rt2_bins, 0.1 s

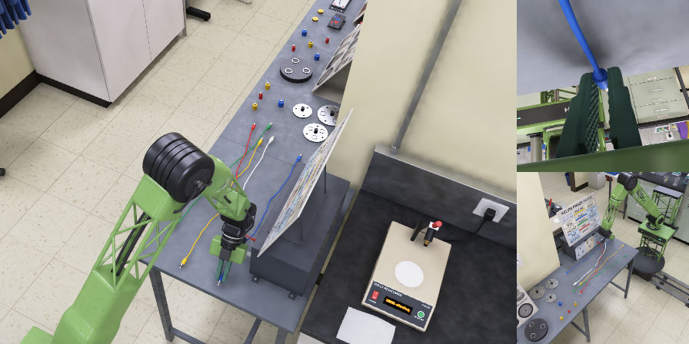R 552 -219 14, -62 -5 -79, 8 -100 0, 11. Base. Camera -77 -550 1509, 57 21 -79, 41 -91 5

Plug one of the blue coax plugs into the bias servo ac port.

0 132 128 139 127 128 143 254 128 128 128
